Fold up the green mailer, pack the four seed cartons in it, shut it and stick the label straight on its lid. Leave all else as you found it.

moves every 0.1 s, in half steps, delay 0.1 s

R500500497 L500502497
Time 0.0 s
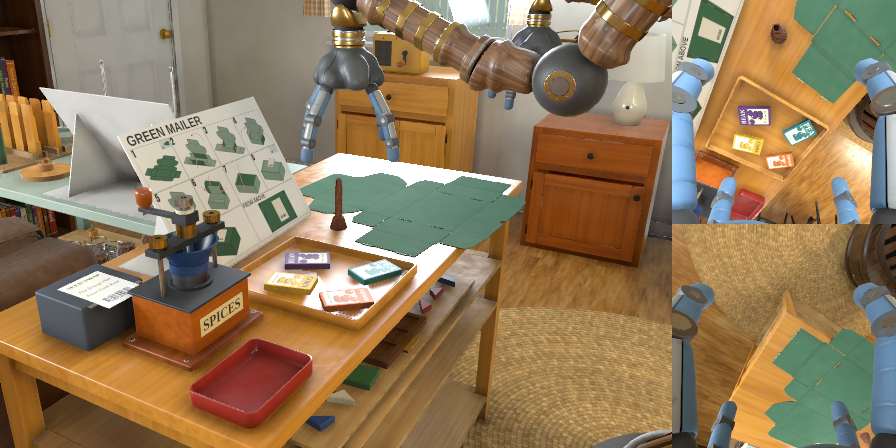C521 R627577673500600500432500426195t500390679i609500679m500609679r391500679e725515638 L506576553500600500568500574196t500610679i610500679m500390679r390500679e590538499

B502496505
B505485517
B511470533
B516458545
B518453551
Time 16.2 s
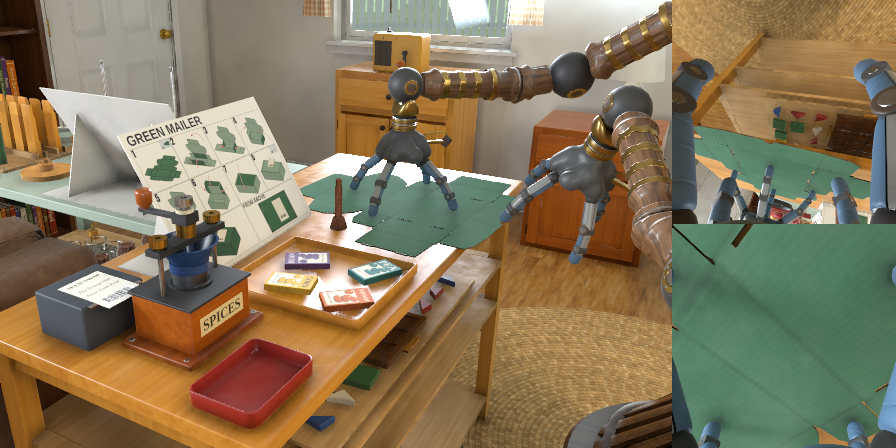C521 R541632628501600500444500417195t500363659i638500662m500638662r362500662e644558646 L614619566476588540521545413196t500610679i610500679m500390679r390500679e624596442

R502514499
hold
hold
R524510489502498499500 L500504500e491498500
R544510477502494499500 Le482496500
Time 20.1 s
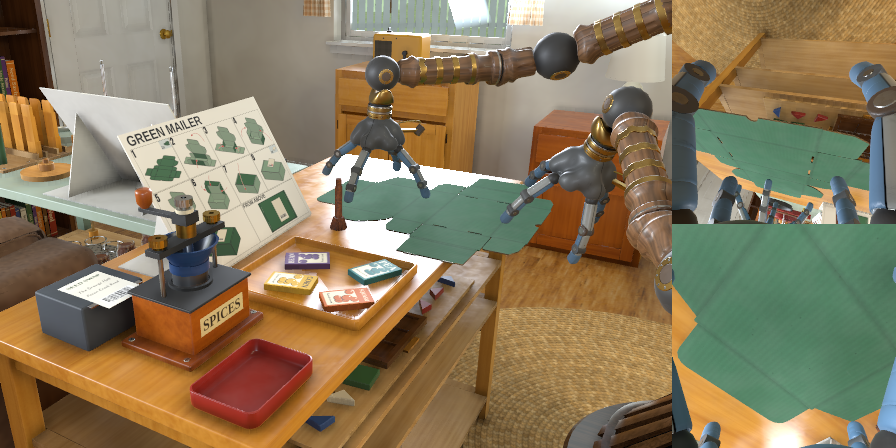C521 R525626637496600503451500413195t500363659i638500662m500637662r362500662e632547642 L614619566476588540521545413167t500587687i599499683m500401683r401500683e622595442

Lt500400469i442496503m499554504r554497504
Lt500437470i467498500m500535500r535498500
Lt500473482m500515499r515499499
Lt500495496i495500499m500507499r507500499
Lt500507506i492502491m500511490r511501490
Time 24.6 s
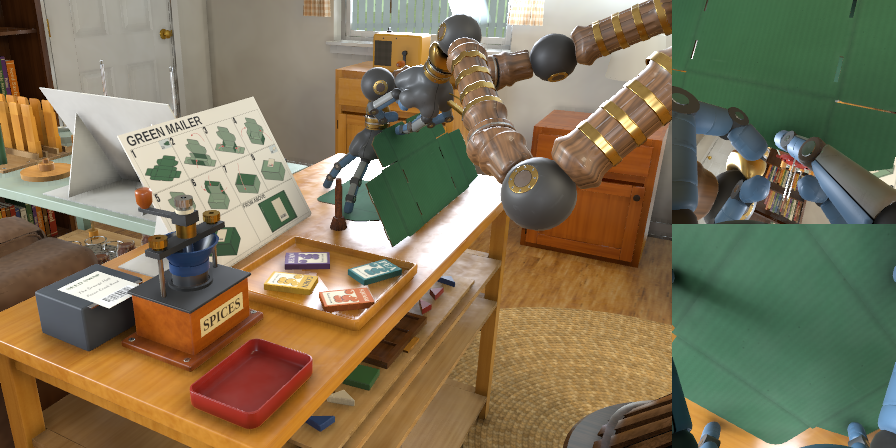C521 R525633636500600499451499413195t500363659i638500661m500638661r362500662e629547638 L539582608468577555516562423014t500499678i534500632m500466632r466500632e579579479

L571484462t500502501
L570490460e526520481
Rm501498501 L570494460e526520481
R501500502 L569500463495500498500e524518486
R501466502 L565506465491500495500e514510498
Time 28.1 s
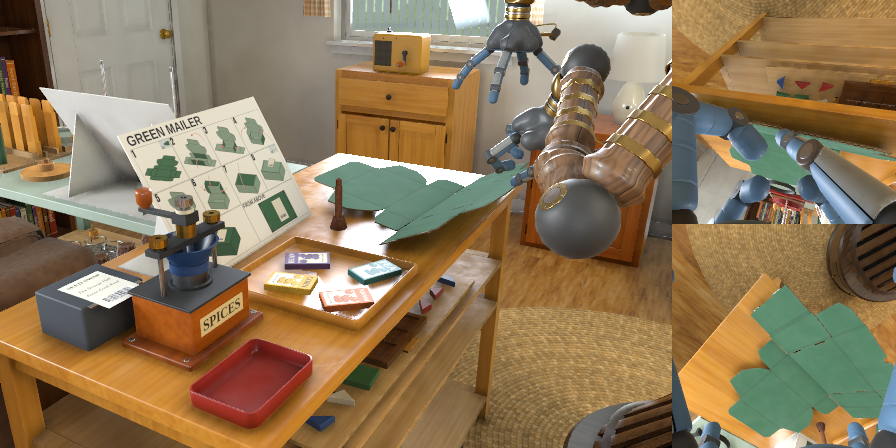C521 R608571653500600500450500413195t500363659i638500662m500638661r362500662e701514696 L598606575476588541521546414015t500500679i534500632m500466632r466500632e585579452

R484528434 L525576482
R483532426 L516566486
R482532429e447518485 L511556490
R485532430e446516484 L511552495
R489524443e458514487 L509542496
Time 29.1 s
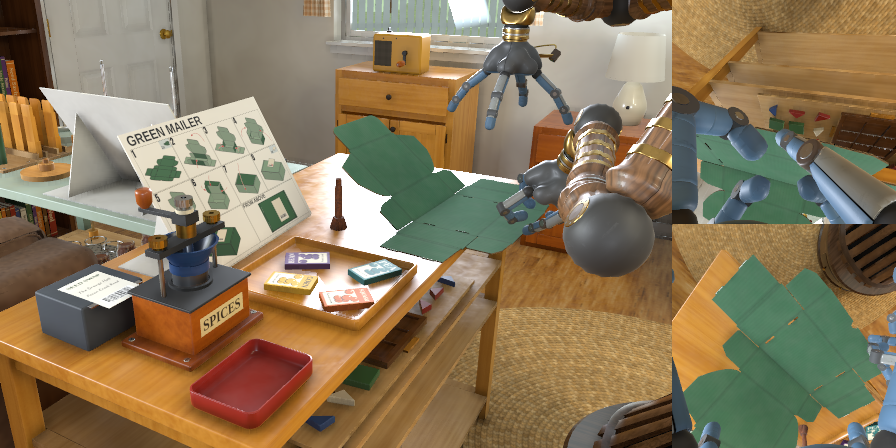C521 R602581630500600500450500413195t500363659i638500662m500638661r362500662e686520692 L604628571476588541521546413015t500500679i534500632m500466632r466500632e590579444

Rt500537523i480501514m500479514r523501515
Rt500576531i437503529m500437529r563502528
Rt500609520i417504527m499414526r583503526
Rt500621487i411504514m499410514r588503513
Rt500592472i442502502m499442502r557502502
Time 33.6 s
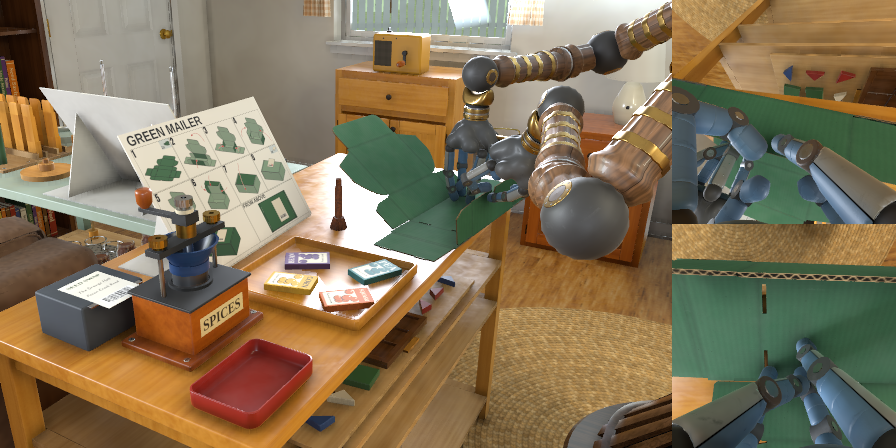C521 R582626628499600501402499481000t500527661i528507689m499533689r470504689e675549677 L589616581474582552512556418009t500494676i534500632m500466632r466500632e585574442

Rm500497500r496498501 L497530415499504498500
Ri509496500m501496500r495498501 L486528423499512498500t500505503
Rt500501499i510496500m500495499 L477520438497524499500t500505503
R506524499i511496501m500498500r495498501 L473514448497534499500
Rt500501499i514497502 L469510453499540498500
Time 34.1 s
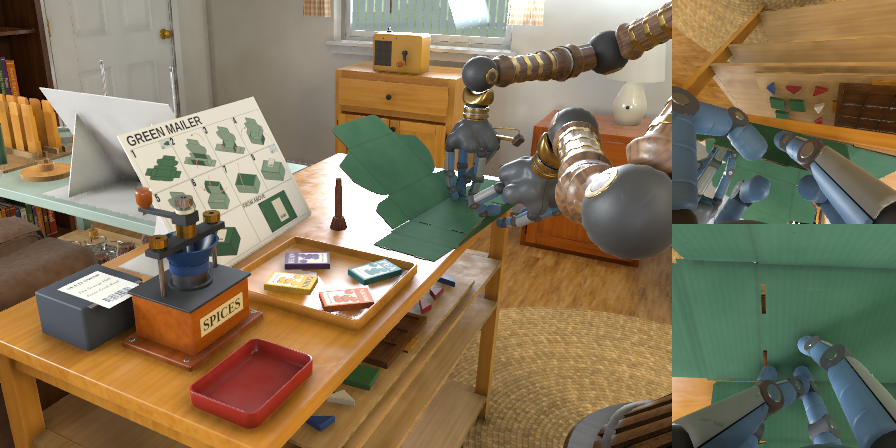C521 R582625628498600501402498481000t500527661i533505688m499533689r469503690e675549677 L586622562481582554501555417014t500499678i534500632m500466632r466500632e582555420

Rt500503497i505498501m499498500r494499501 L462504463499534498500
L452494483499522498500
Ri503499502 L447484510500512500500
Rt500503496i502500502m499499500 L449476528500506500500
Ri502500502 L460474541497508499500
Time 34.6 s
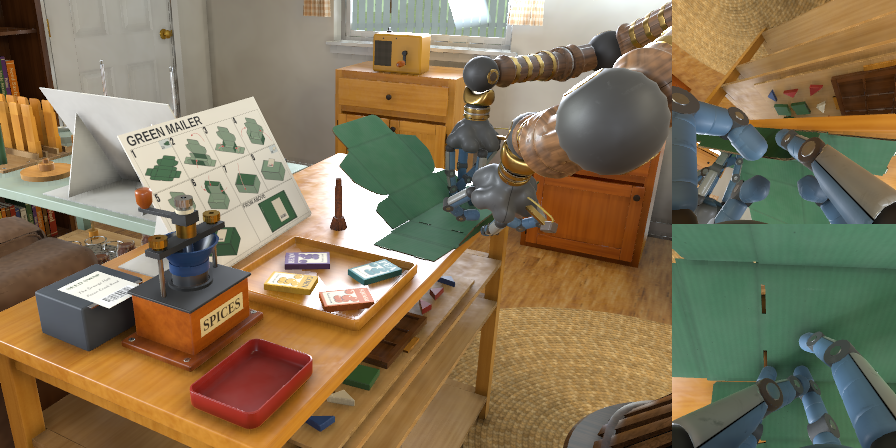C521 R583625628498600501402498481000t500527661i535504688m499533690r468504690e676549677 L574620557493582557483555418015t500500679i534500632m500466632r466500632e569532419

Rt500504496i502500502m500499499r495498501 L475474554491516500500
Rt500502498m500498499 L492478563485526501500e413414612
Ri505500502m501498499 L512486567482530500500e419414629
Ri502500501m500501500 L528494564480530500500t500497498
Ri503501501m500503500 L540502556481530502500
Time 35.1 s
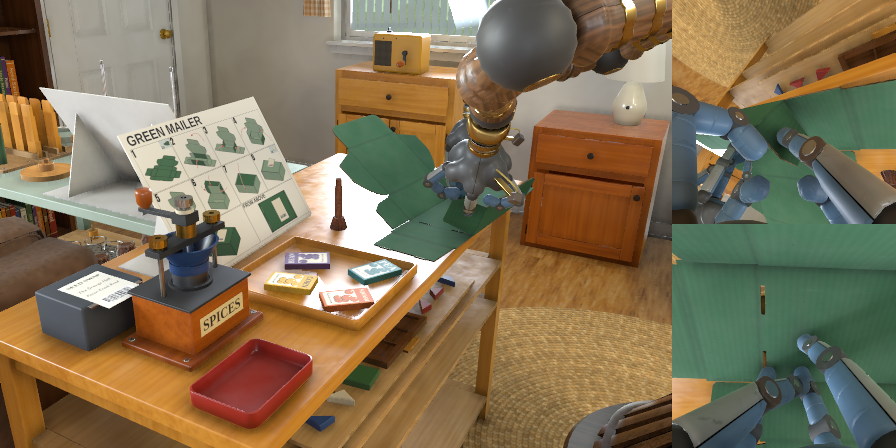C521 R582625628499600500402499481000t500527661i532504690m499534689r468504690e675549677 L572615572504588547467546417017t500502680i534500632m500466632r466500632e549512448

Rt500502498m500503500 L548514546484530503500t500497498
Rm500504501 L556526533485528505500t500498499
Rt500502498i503501500m500496499 L550526521488522503500
Rt500502498m500498500 L531520510494510501500t500499500
Rt500502498i503501500 L505502496
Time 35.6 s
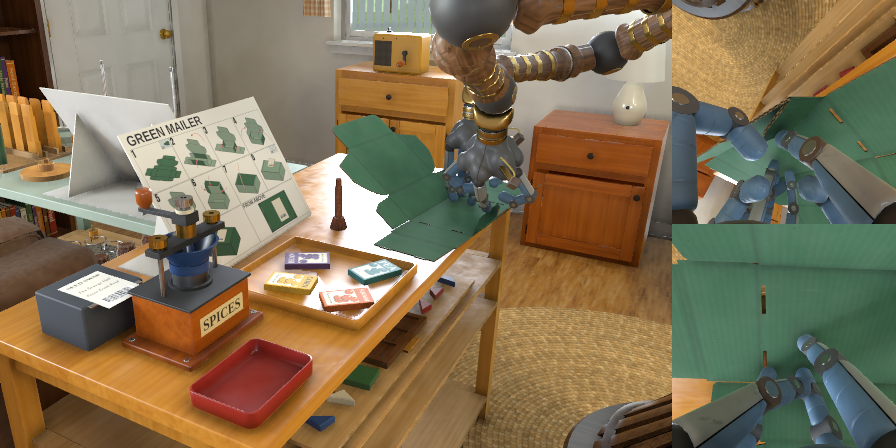C521 R583625628499600499402499481000t500528659i533504690m499536690r468504690e675549677 L584619581511594533446533422014t500499678i534500632m500466632r466500632e544510470

Rt500501500i502501500m500498500 L474474482502494499500e501472473
Rt500500501i500501500r496497501 L459454470504492500500t500501501e503456450
Rt500501500i500502500m500497500 L469450464506492499500e507456439
L484456461508490498500t500501501e512472432
Ri499502500m500496500 L492466464512480497500t500501500
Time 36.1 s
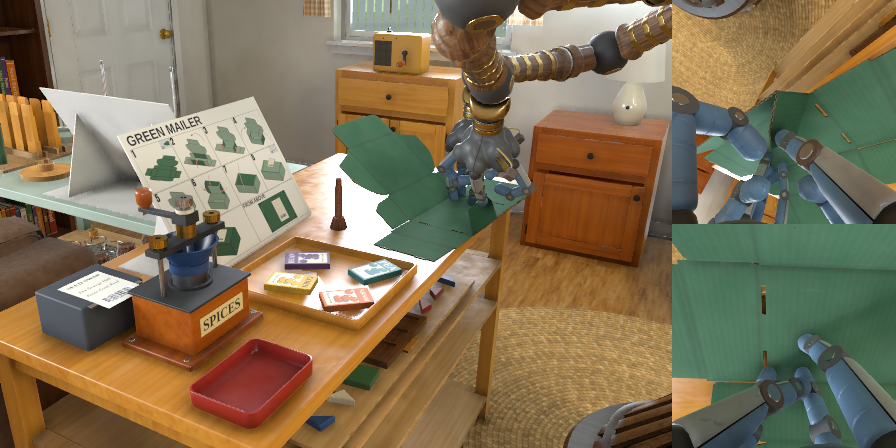C521 R583625628499600500402499481000t500529660i533505689m499536690r468504690e675549677 L578610575509593536451536421014t500499679i534500632m500466632r466500632e546501456

Rt500500499m501496499 L483476468515476495500
Rm501495499 L458488476520482495500
Rt500500499m501494499 L431498484522492496500
Rt500497502m501494499r496496501 L412508493522500496500
Rt500496503m501493498 L405512496521502497500e509480476
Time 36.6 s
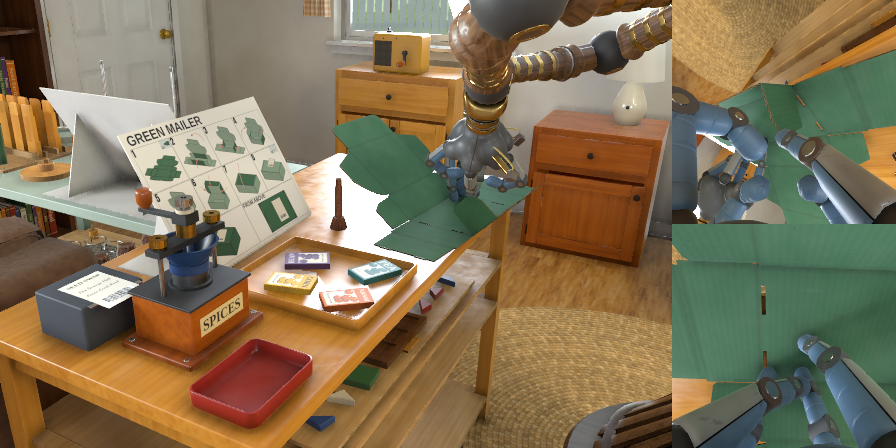C521 R583625628499600500402499481000t500527660i532505689m499535690r467504690e676549677 L566605568507585552464551422015t500500679i534500632m500466632r466500632e553504436

Rt500503498i499503500 L408512497519502498500e507490481
Rt500504497m501493498r497497501 L420508498517502499500e510516480
Rt500503498m500499499 L453506500511502499500e508522485
Rm500499499
Rm500500499r497496501 L502502504501500502500
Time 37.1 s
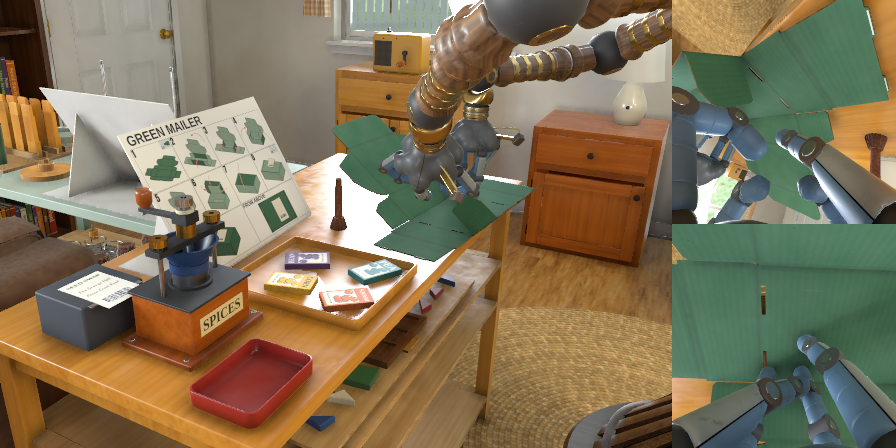C521 R583625628499600500402499480000t500527660i532504690m499534689r468504690e675549677 L547607568510577563463562431015t500500679i534500632m500466632r466500632e555505432

Ri500504500r496496501 L504500503
Rm500498499r497496500
Rm500498500r501496499
Rm500499500r496496500
Rt500501499i502504500
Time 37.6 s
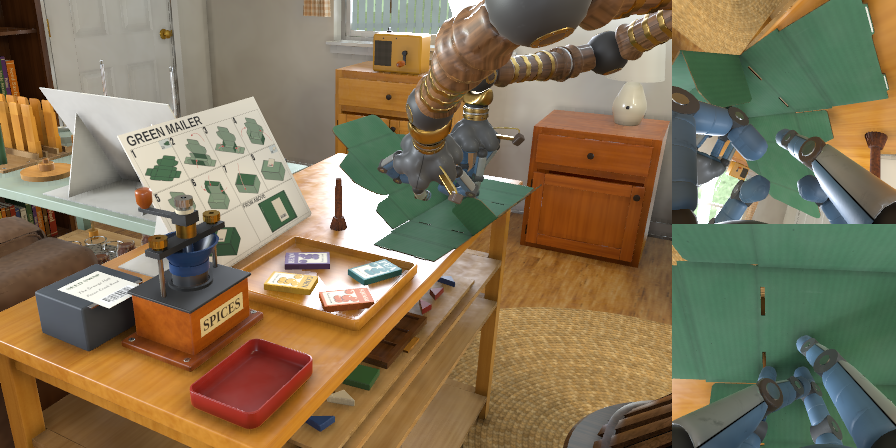C521 R583625628500600498402500480000t500528660i530505689m499534689r472501689e675549677 L547607568510577564463562431015t500500679i534500632m500466632r466500632e555505432

Rm500498500r499501500 L504504503
Ri503504500m500497500r493503501
L501502502
Ri503504501m500495499r492502501
Rt500501499m500498500r493501501
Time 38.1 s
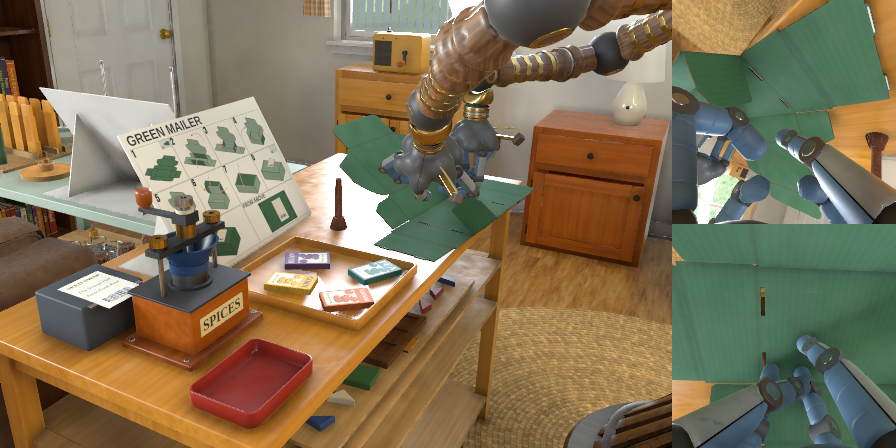C521 R583625628499600498402498480000t500528660i531505689m499534689r474503689e676549677 L548607568510577564463562431015t500500679i534500632m500466632r466500632e554505432

R504516503 L487506502491492495500
R503506501i505504501r494500501 L466510503476480491500
R502502499505502497500t500501499i504504501 L452512505468472489500
R501502497504506498500i506503501 L447514505465468488500e467450584
R501504497502506499500i505502501m499497499 L448514502464468488500
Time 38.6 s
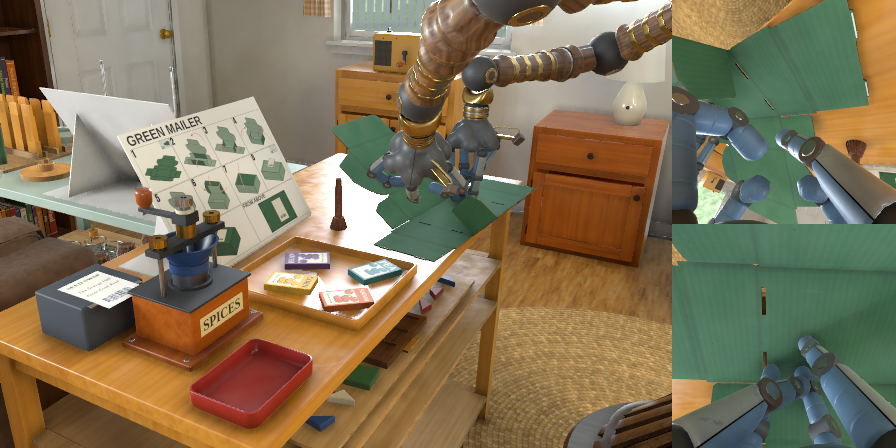C521 R583625628500600499402500481000t500527660i532507690m500534690r475503688e675549676 L539610568507586551479551417015t500500679i534500632m500466632r466500632e549496445

R501508497t500500499i503501500m499497499 L448512502464470490500
Ri502500500m499498499 L448516502464470490500
Ri503501500 L448522502464470488500
R503508501t500502498i502500500m500500499 L457534503471474490500e486508588
Ri501500500m500497499 L470548503480482494500
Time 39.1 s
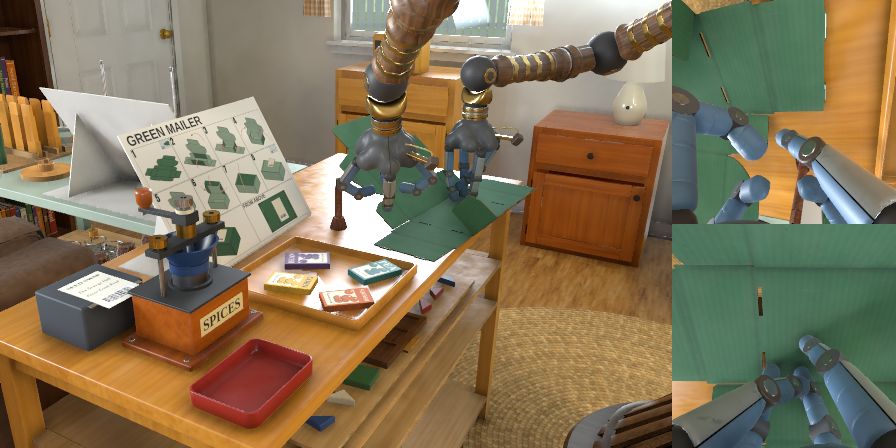C521 R582625628500600499401500483000t500527660i533507690m499534689r475503688e675549676 L525614568507597523510522403015t500500679i534500632m500466632r466500632e544493468

Rt500501499m500498499 L483556501488490499500
Rt500501499i500499500m500499500 L496562500
Rt500501500 L504552498
Rt500502499 L505530497
Ri500499500 L506512495500498500500e501502502
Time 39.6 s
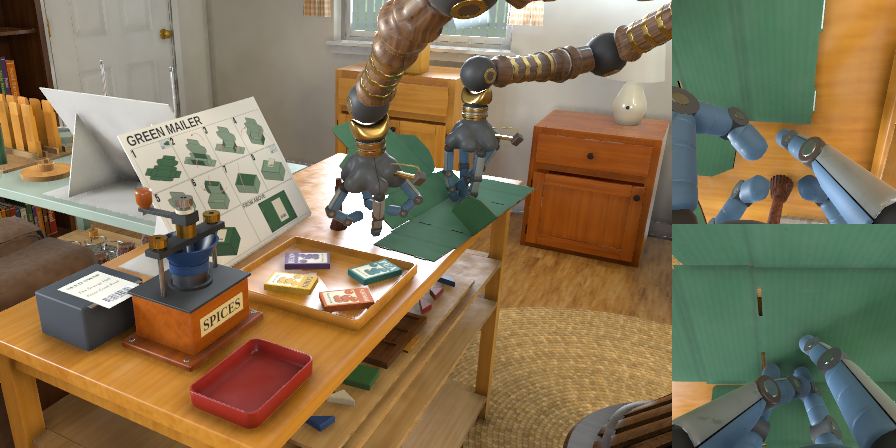C521 R582625627500600499401500484000t500528660i533507689m499534689r475503688e675550676 L522628568508598516517514402015t500500679i534500632m500466632r466500632e543501474

Rt500501499m500497499 L515506489500496500500
Ri500498500 L518504487498496501500
L518502487500494500500t500503502
Rm500499500 L518502487500494500500t500504502
Ri499498500 L520502486500494500500t500504503
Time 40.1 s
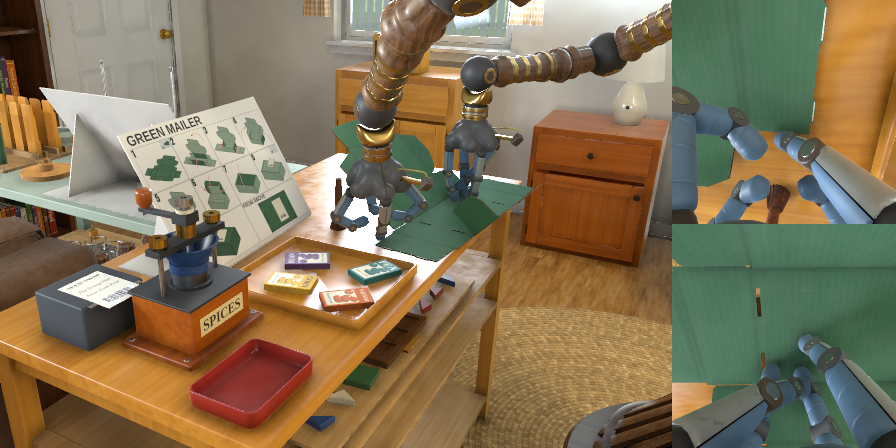C521 R582625628500600499401500484000t500528659i533505689m499534688r475503688e675550676 L525629565507598516521514403012t500497677i534500632m500466632r466500632e543499472

Ri499499500 L518502487500494500500t500505503
Rt500501499m500497500 L518504487500494500500t500505503
Ri500501500 L517504485500494500500t500502501e500496496
Rm500496500 L519504484499494498500t500505502e499490498
Ri500503500m500494499 L518502487499496498500e498492496
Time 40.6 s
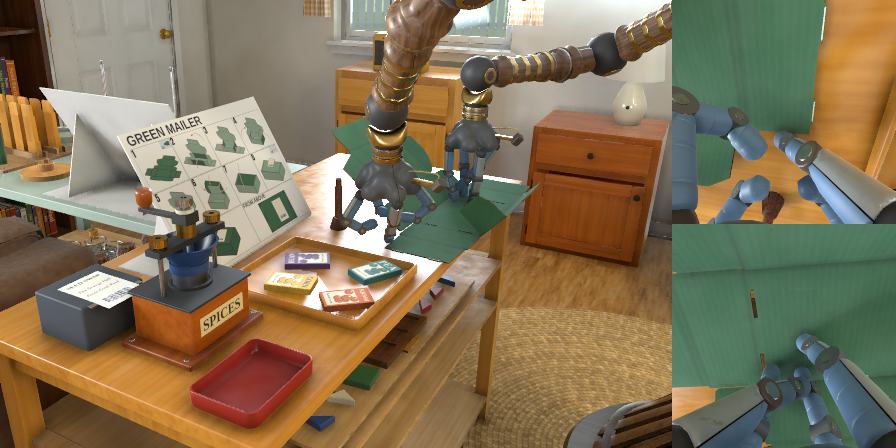C521 R583625628500600499401500483000t500528660i532503689m499534689r475503688e675550676 L529629562506598517527515405012t500497677i534500632m500466632r466500632e544496469

Rm500498500 L518502487500496500500e500498491
Ri500504500m499498500 L516504488500494500500t500507504e501504488
Rt500501499i501504500m499497499 L515504489t500507504e502512486
L510502493500498500500t500508504e502514486
Ri502503500 L506504495t500508504
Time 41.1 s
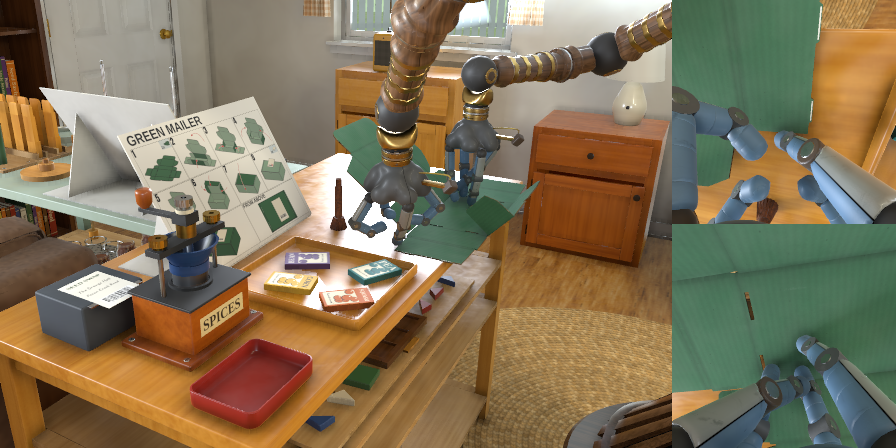C521 R583625628499600499401499483000t500527660i531505689m500533689r475503688e675550676 L533629559505598517530515406013t500498678i534500632m500466632r466500632e544496465

Rm498497499
hold
L502504499t500508504
R503506501t500500499 L500494500
R503502501 L496480502
R504502503502490499500i502503501 L496460502t500506503
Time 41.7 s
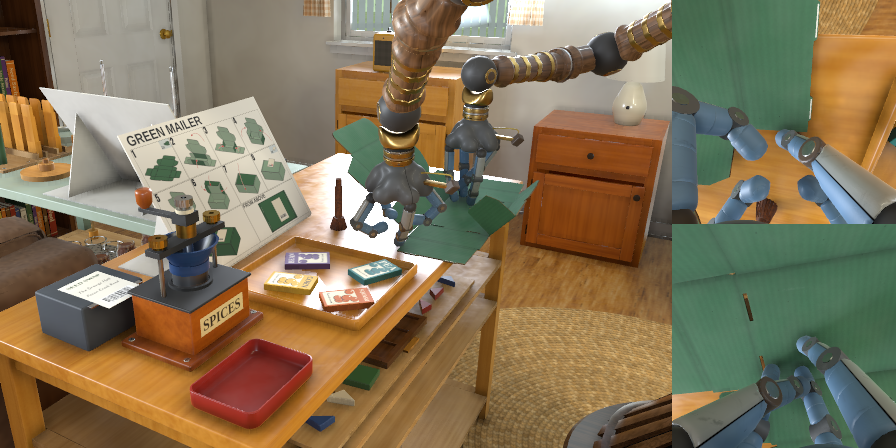C521 R582625628499600499401499483000t500527660i531505689m500533689r475503688e675549676 L533627558505598517531515406018t500503680i534500632m500466632r466500632e544495464

R503502505502474499500 L501446502t500499499e502462495
R503506505502474499500t500502499i502501501m499498500 L505440497t500495498
R502512504t500501500m500500499 L506438499t500494497
R504516503t500501499i502497501 L504456500
R504522503i503496501m501500499 L503482501
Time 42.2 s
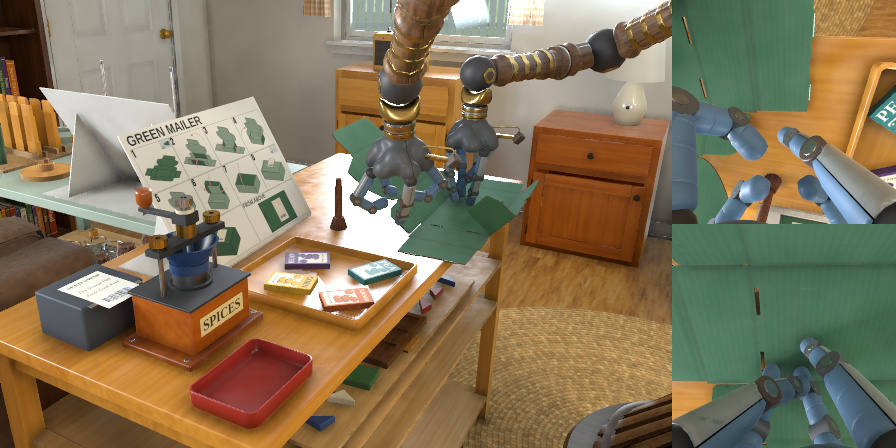C521 R582625628500600499405500470000t500527660i532510690m499534689r475503688e675548677 L533612558505598517531515406016t500501679i534500632m500466632r466500632e545485461

R504524503i502495500
Rt500501499i497494499
Rt500501500i504494501
R505522502504498498500t500502499i505493501m500501501r491501501
Rt500501499m500499501r490502501
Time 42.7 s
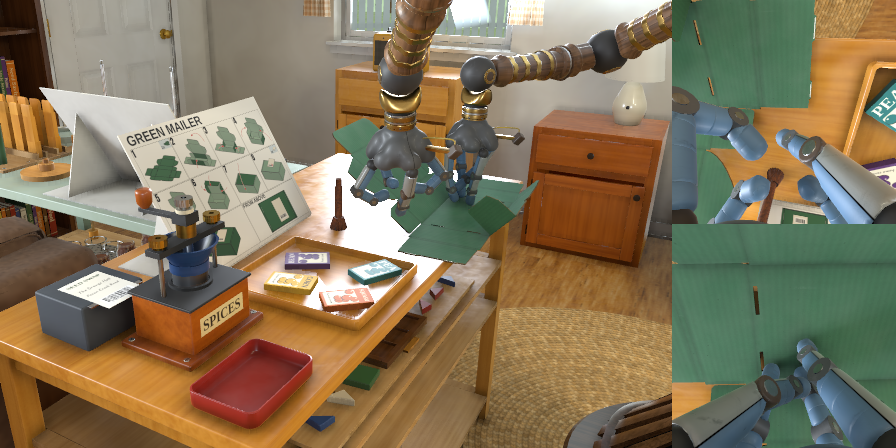C521 R582626628499600499405498470000t500528659i528508689m499533688r476502688e675548677 L533611558505598517531515406015t500500679i534500632m500466632r466500632e545485461

Rt500501499i508493501m500500501r489502501
Ri509493501m499499501r488502501
Rt500501499m499498500r487502501
Ri509493500m499495499r487502500 L500500500
Ri508492500m500498500
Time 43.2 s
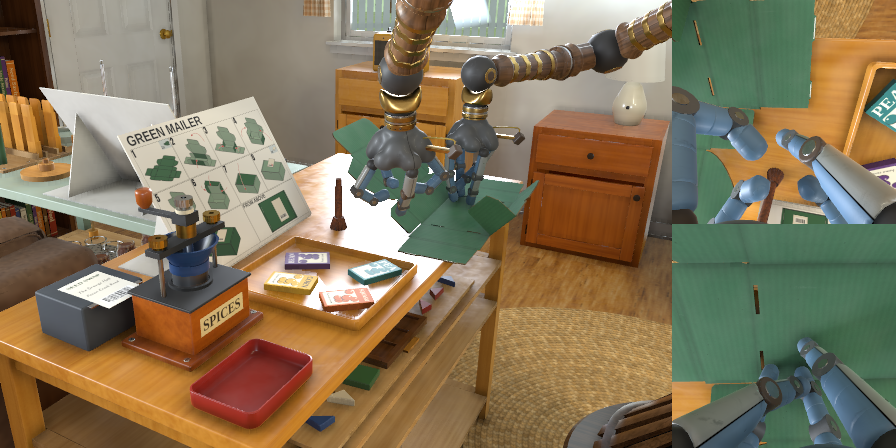C521 R582625628499600498405498469000t500528660i531507689m499534689r472503688e675548677 L533611558505598517531515406015t500500679i534500632m500466632r466500632e545485461

Ri504493499m500498500
Ri505493500m499498500r493502501
Rt500501499i506496501
Ri503499501r495501502 L501502502501500502500
Ri503500502 L503504501510508506500
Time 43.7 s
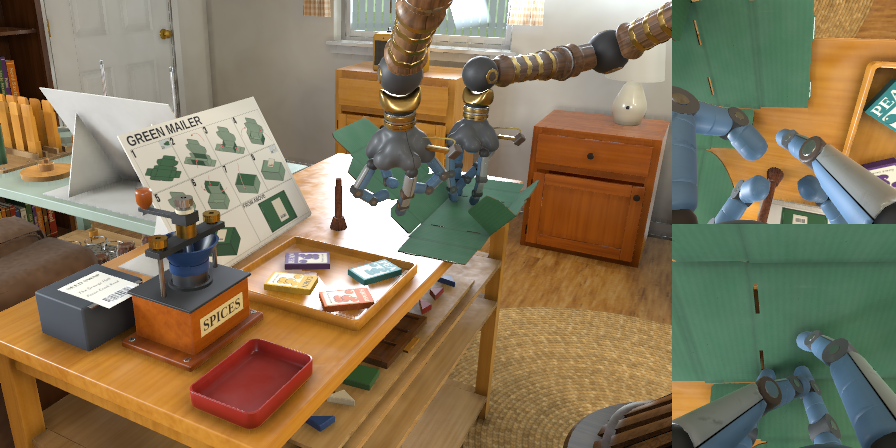C521 R582626629497600499405497469000t500527660i535500688m500533689r466505688e676548677 L533611558505598517531515406015t500500679i534500632m500466632r466500632e545485461

Ri502501502r496500502 L507506501519514511500e507504463
Rt500500499i502502502m498497500r496499502 L509506500522516514500
Ri502502501r497499502 L508504503525518515500
Ri501503501m499496498r497498502 L506506504525518515500
Ri501503501r498498501 L505508502525518515500e512520455
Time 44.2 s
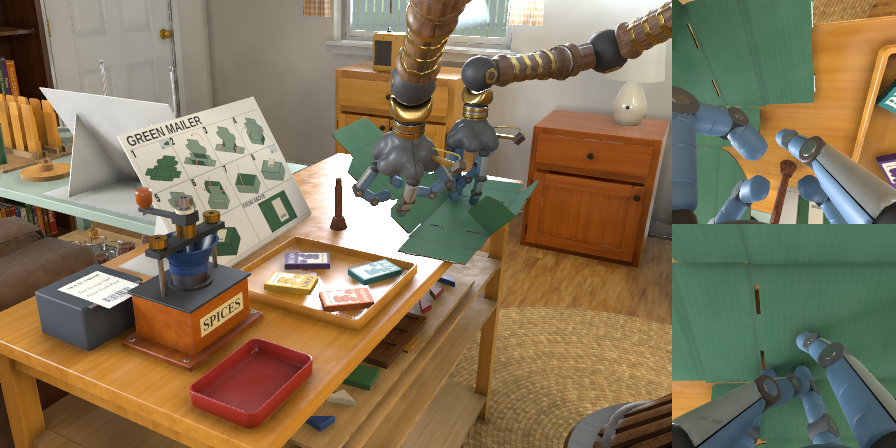C521 R582625629498600499405498469000t500526661i534502689m500534690r467506689e675548677 L534612559498594534515534407015t500500679i534500632m500466632r466500632e548488449

Rt500502498i500504501m498496498r498497501 L508508503524518513500e513526456
Rt500500499i500504501m500503500 L508506503524516513500e515534453
Rt500501499i501505501m500506501r499496501e494504496 L508506503525516515500
Rm501507501r498495501 L507506501525518515500
Rt500501500i504506501m501500500 L507506501522518514500
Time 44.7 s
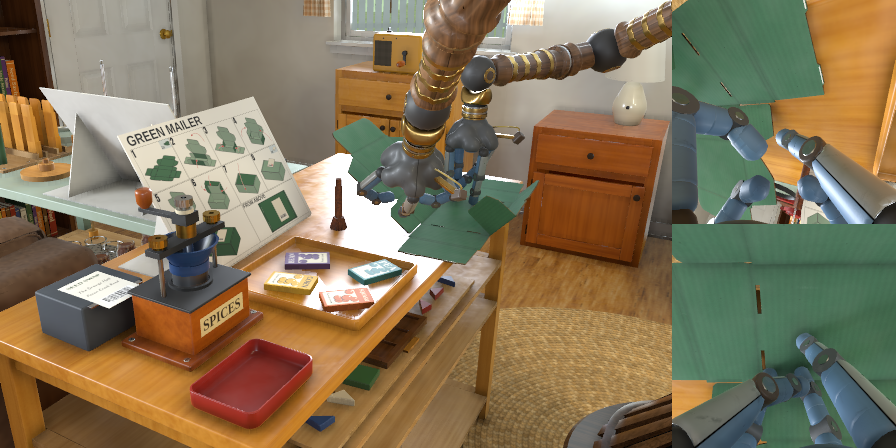C521 R582625629500600500405499469000t500527659i532502690m499536689r468506689e674547677 L535613561493583555494555416015t500500679i534500632m500466632r466500632e552496436

Rt500497504i503506500m500498500r497494501 L502514508522514514500
Rt500498503i504507500m500496500 L485536534521508508500
Rt500502499r497493501 L467558556517502503500
Rt500503498i504508500m500497500r498492501 L461568563510500502500
Rt500501499i503508500m500499500 L472562558
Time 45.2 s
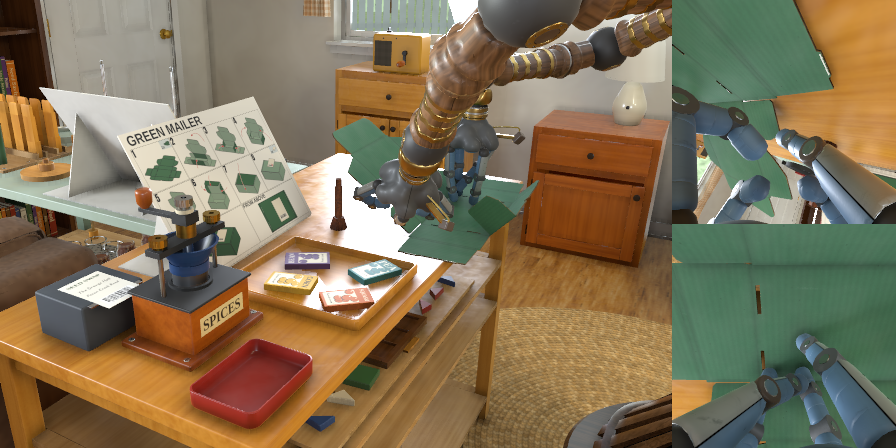C521 R582625629500600500405500468000t500526661i532502690m499535690r468506690e674547677 L531622569493571570482568429015t500500679i534500632m500466632r466500632e551510441

Rt500501499i502509500r495492501 L497534555
Rt500501500i502510500m500498500r495491501 L521506550
Rt500501499r496491501 L534482530
Rt500501499i502511500m500497500r495495501 L536466512
Rt500503497m500496500r497496500 L539458499
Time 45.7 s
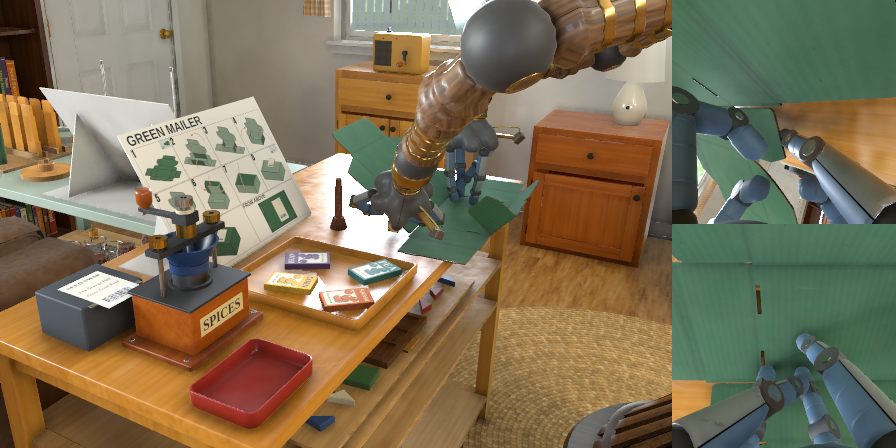C521 R582625629499600499405499468000t500526662i533503690m499535690r468501690e675547678 L533625580492571570482568429016t500501679i534500632m500466632r466500632e553522442

Rt500505496i502511499m500495499r495496500 L545458501t500499500
Ri503511499r493497501 L545462516493502499500
Rt500501499i502509499r496497500 L544466532488504499500t500497499
Rt500502497i502505500r497498500 L540478547486504498500
Ri500504500 L537490555486504498500t500498499
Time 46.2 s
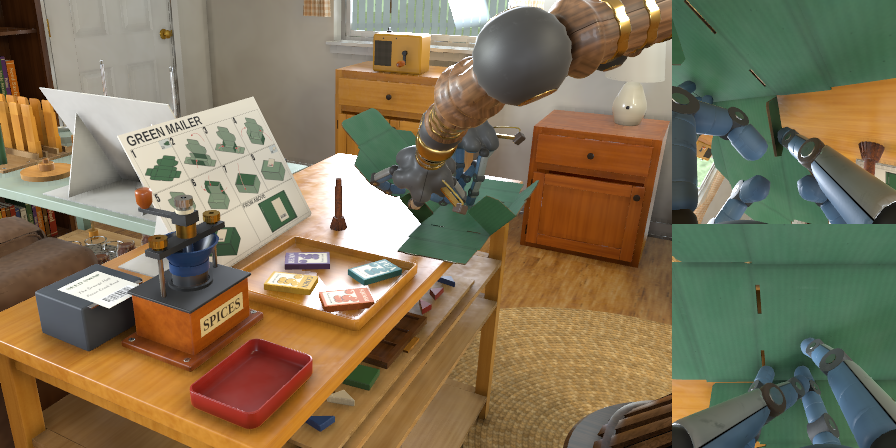C521 R582625629498600500405499469000t500526662i532511689m499534690r467501690e675547677 L545615584493575566481564425017t500502680i534500632m500466632r466500632e552521444

Rt500500499i499503500m500496498r499499500 L529504561486504498500t500497498
Rt500505495i500502500 L522516560486504498500t500497498e473486592
Rt500503497i501501500m500495498r499500500 L512530558487504500500t500499499e477488593
Rm500498499 L504536551489504501500t500499499e486498582
Ri501499501m500500499r499500500 L499530531e495508551
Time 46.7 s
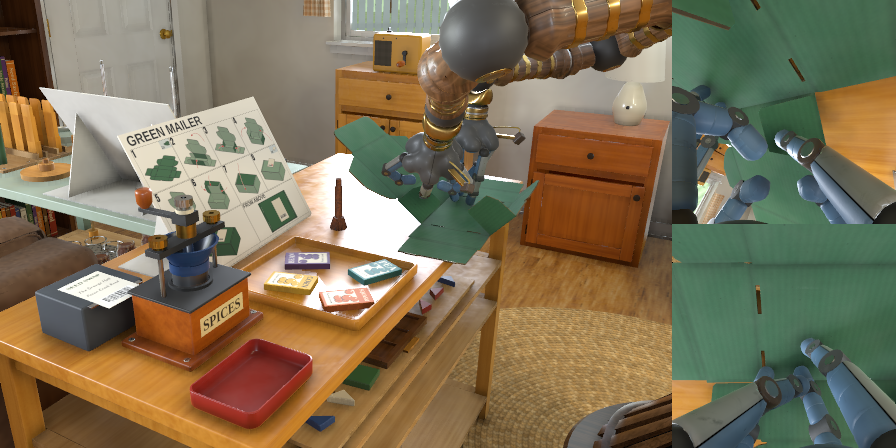C521 R582625629499600500405499469000t500527660i532511689m499533689r466501689e675547677 L550618600497583556479554419014t500499678i534500632m500466632r466500632e546519467

Rm500501500r502501500 Le500506513
Ri501498501m500499500r502501500 L496486482503498501500t500501501
Ri503497501m500500501r503501500 L492462464t500502501
Ri503496501m500498500r500502501 L476454463
Rt500502498i504495501m500496499 L459454470502500499500
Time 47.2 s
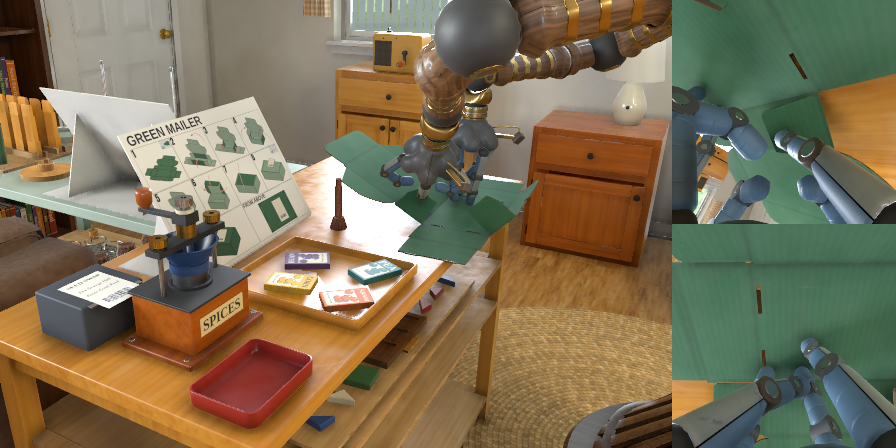C521 R582625629499600499405499469000t500527660i532511690m499535689r467502689e675547677 L548616597496583556479554418014t500499678i534500632m500466632r466500632e546515462

Ri503494501r499502501 L448458474511498499500
Ri504493501m500495499r498503500 L456466468519496502500
Ri503492501m500497499r496503501 L498482444513494505500
Ri503491500 L539494419506492508500
Ri504490500m500500499r497504500 L557498411503490512500e552550391
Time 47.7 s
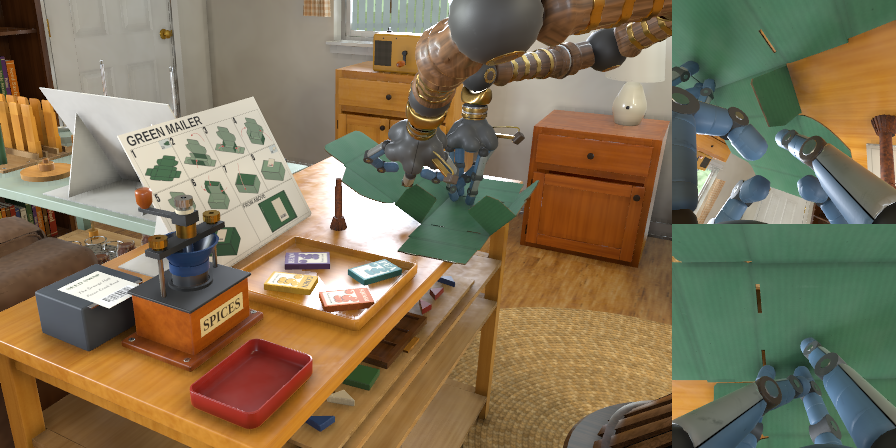C521 R582625629499600500405499470000t500527660i532510690m499533689r469501690e675547677 L542606586492578563481560423015t500500678i534500632m500466632r466500632e552516442

Ri504490500m500498500r497505500 L560500412502490510500e560550397
Ri501489500m500499500r494505501 L561504414502492510500
Ri499488500m500499500r498506500 L559510415502494508500
Ri499487500m500496499 L557522415499494507500
Rr498507500 L556536416499496507500
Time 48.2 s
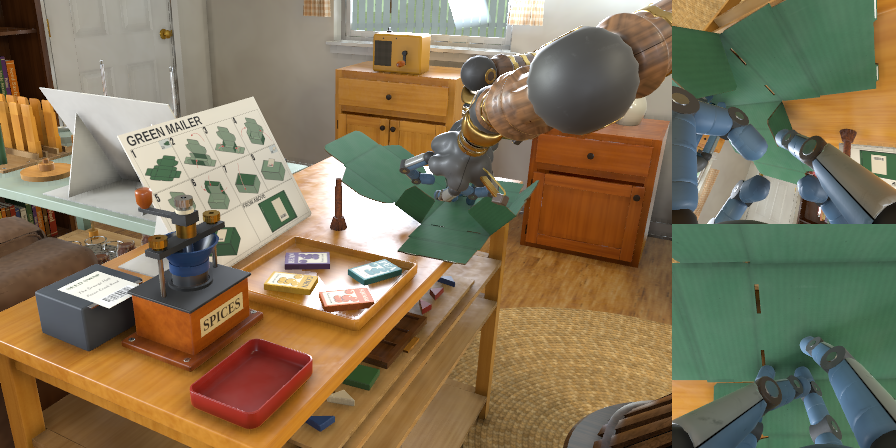C521 R582625629499600500405499470000t500528659i532507689m499534689r468501690e674547677 L557607561480574564481561423015t500500678i534500632m500466632r466500632e572529414

Ri500490500m500497499r498507500 L554546422498498505500
L552550422497498504500
Rr497508500 L549556426497498504500
Ri501494501m500499500 L543564433497498504500
L527576459
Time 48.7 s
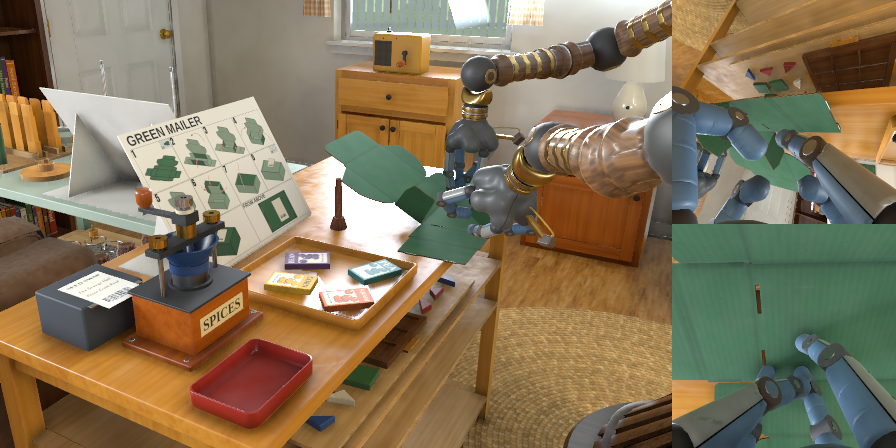C521 R582625629499600501405499470000t500528659i531501688m499533688r468502690e674547677 L570620540474574562480559422015t500500678i534500632m500466632r466500632e596538396

Ri501497501r498508500 L509582487498500501500
Rt500502499i501498501m500497500 L492570511
Ri502499501m500496500 L478548524
Ri504500501m500495499 L469522532
Rt500501499i505500502m500497500 L466498531
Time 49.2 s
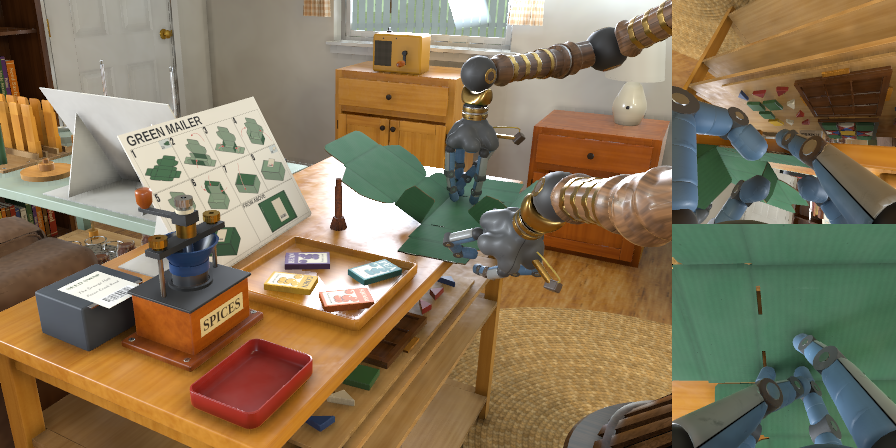C521 R582625629499600500405499470000t500528660i529500689m499533689r468503689e674547677 L569636539474574562479558421015t500500678i534500632m500466632r466500632e596547401

Rt500500499i506501502 L474464524
Ri506502502 L484440512
Rt500499500i507503501 L492426511
Rt500500499i507504501m499499499r498502501 L496424515
Ri508505501r498501501 L501426522
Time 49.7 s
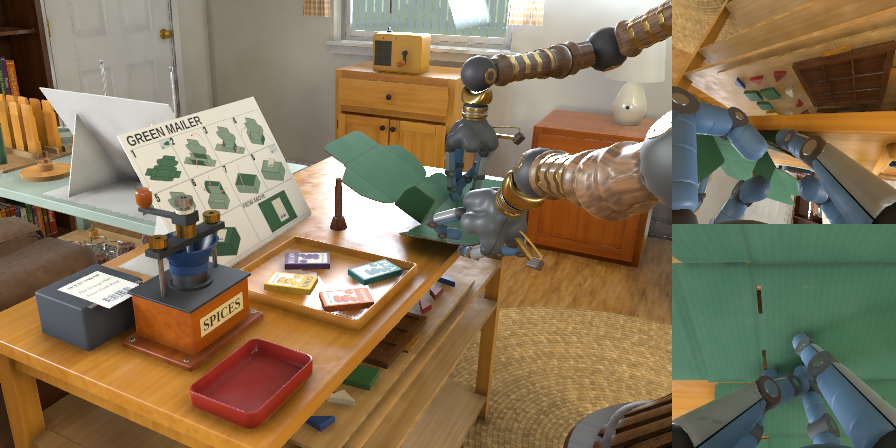C521 R582625629499600500405499469000t500526661i529500690m500532690r468508689e675547677 L564623544474574561480558421016t500501679i534500632m500466632r466500632e587538402

Ri508506501r498500501 L506428531t500499500
Rt500501499i509507501m499501500r496499501 L509432538
Ri509508501m499502501r498498500 L515438546e459488535
Rt500502499i510508501m499498500r498497500 L519446553t500497499
Rt500501499i511508501m499502501r497496500 L519454559
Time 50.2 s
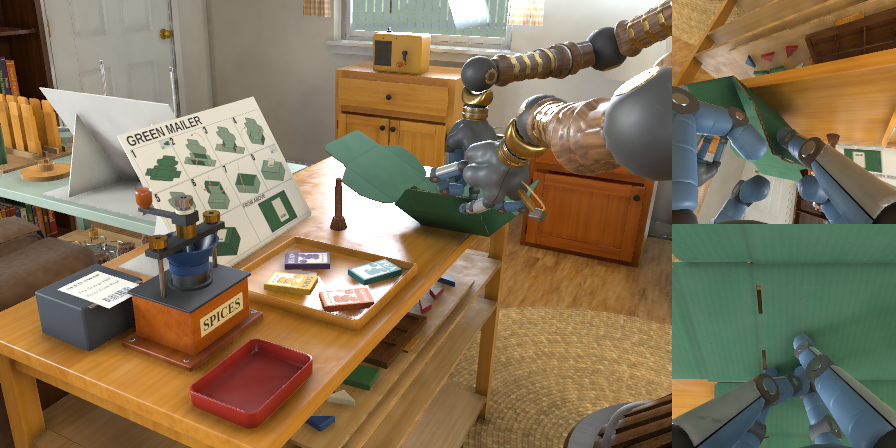C521 R582625629499600501405499469000t500526660i529503689m500533689r469508689e674547677 L566604554474574561480558421016t500502680i534500632m500466632r466500632e577534410

R505524497i511508501m499500500r497496501 L524462564t500498499
Rt500501499m499499501r497495501 L528472569t500496497
Ri512507500r497494501 L532482571t500495497
Rt500501499m499497500 L534490572t500500499
Ri512504500m499501500r498494501 L537500573t500501500e471542589
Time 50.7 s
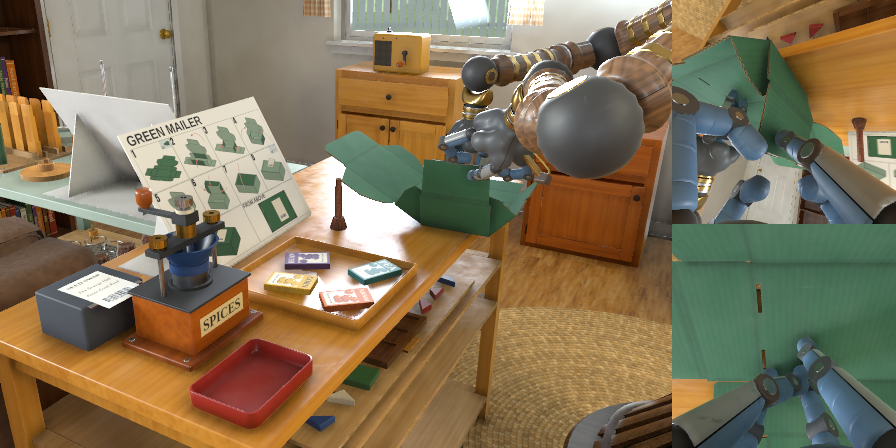C521 R582625629499600500405499469000t500525662i530508689m499533690r467505690e675547677 L573596572474574561480558421013t500498678i534500632m500466632r466500632e567542430

Rt500501499i510503499m499497499 L535508565e478538584
Rt500501498i507501499m499499498r497495501 L522508543
Rt500500499i507500500r496495501 L507504510t500499500
Rt500501499m498500499r495495501 L487494462
Ri503498502m499498499 L470488421
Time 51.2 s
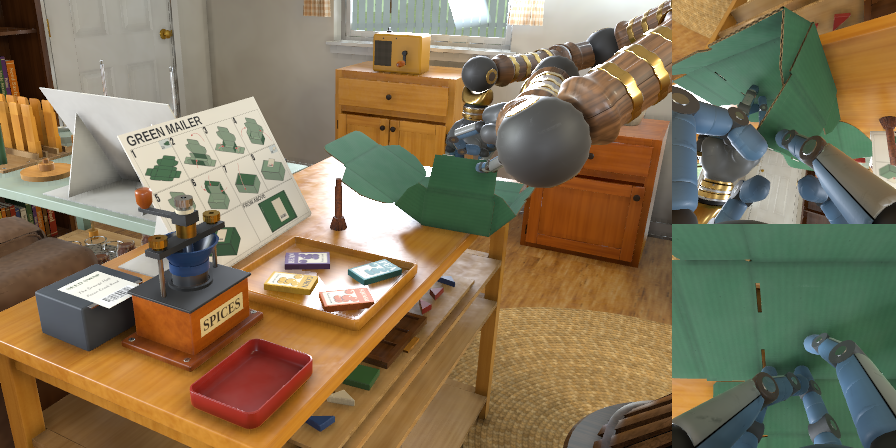C521 R582626629498600501405498469000t500525660i538510687m499532689r469504690e674547677 L578596582474574561480558421014t500499678i534500632m500466632r466500632e565546437

Rt500501499i502497502m500500499r494495501 L457500405t500501500
Ri502496502r494495501 L456514408498500496500
Ri502496502m501501500 L457512419496498486500e521418419
Rt500501500i502495502m501503501 L464504433493496481500e505408445
Ri501494502m500498500 L478500464494498487500e497438475
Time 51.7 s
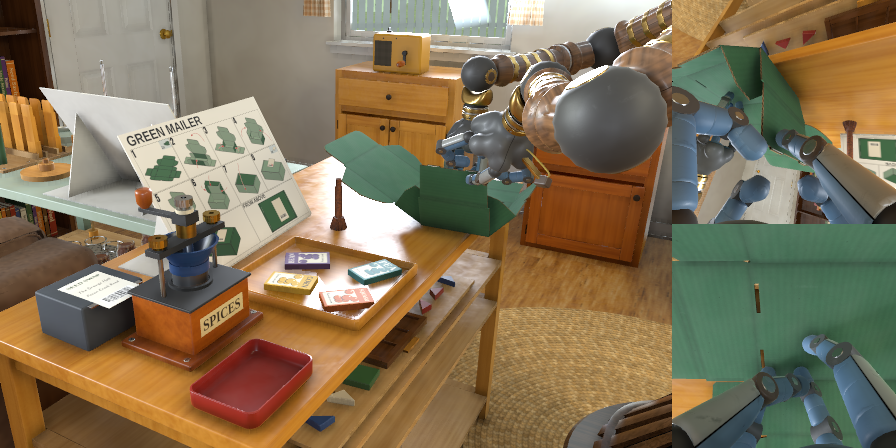C521 R582625628499600501405499469000t500526659i536509688m499533688r467503690e674547677 L567596558477577560484558420015t500500678i534500632m500466632r466500632e572527412

Rt500502499i501494502r497496500 L494500492497500495500
Rt500503498i501493502m500495499
Rt500501500i501493501m500500501
Ri500492501r499496500
Ri501491501m500498500r496496501
